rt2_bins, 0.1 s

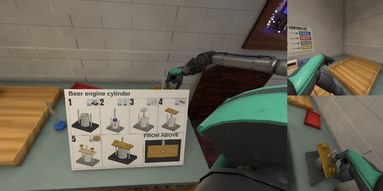R 404 -544 143, -1 0 -100, 100 0 -1, 4, tips 0 33 124, 29 59 125, 7 44 71, -10 41 63, -22 40 57. L 485 249 204, 61 -41 -67, -78 -48 -41, 96, tips 15 12 123, 21 -106 124, 4 -106 125, -13 -107 122, -28 -104 102. Base. Head -41 37. Camera 106 -57 555, 54 -53 -65, -65 -75 6

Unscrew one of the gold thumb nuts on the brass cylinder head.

0 128 128 128 128 128 128 235 130 126 128 127 130 128 128 128 128 128 128 128 128 128 128 128 128 128 128 128 128 0 128 128 128 128 128 128 128 128 128 128 128 128 128 128 128 128 128 128 128 128
